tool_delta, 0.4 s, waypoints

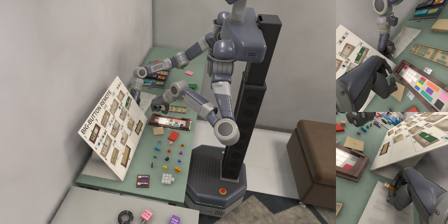R -165 909 1095, 3 100 -8, -39 -6 -92, 2, tips 18 34 106, 19 58 108, 6 44 71, -10 40 63, -21 40 57. L -15 821 997, 0 100 0, 83 0 -56, 4, tips 17 -33 106, 18 -61 108, 7 -43 74, -10 -40 66, -22 -39 59. Base. Camera 915, 2 63 77, 100 -3 0

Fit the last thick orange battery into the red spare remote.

R500501494500499500498t501504498i501497498m500500496r500500497l501501497 L500501500499501500499t500500500i499500500m500501500r500500500l501500499 B500500500
